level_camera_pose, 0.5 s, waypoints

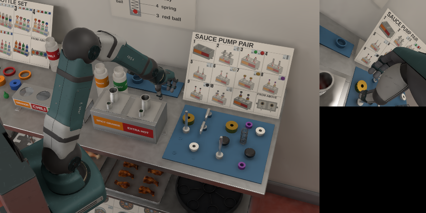R -16 1153 1212, 0 100 0, 62 0 79, 40, tips 15 19 125, 21 75 125, 4 75 125. Base. Camera 1350, -2 71 70, 100 3 0
R496788553500600500562500579040t500500500i500500500m500500500 B500500500

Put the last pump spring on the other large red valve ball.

R543796539500600500582500557040m500499500
